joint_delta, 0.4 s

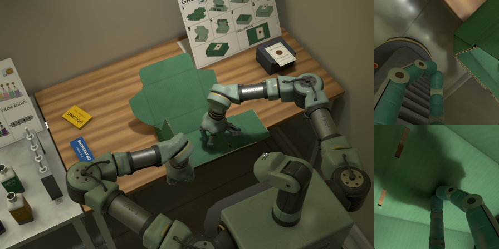R joints 87 22 -99 87 -113 84 131, 536 -52 819, 1 17 -99, 1 99 17, 73, tips 0 -117 122, 6 4 148, -7 5 148. L joints 99 37 -100 131 -127 96 52, 402 126 892, 17 -4 -98, 95 -24 18, 74, tips 0 117 122, 8 -4 147, -8 -4 146. Torso joints 298. Base. Camera -362 394 2262, 56 -22 -80, -42 -90 -4

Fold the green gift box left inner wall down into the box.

R490497495494496495500502t500500500i499504501m501501500 L501671457531495453338499t500501499i500500500m501500501 B500500500
